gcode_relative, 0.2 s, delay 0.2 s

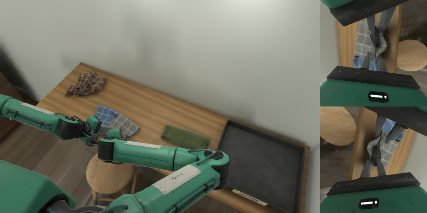R 484 -75 35, 60 16 -78, 72 31 62, 20. L 502 3 35, 53 -39 -75, -73 24 -64, 20. Base. Camera 85 -393 927, 57 18 -80, 31 -95 0

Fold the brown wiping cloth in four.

T1 G91 G1 X-9.1 Y-2.2 Z18.6 A-1.4 B0.8 C2.5 S21.6
T2 G91 G1 X-8.2 Y6.3 Z18.8 A0.0 B0.0 C0.0 S21.2
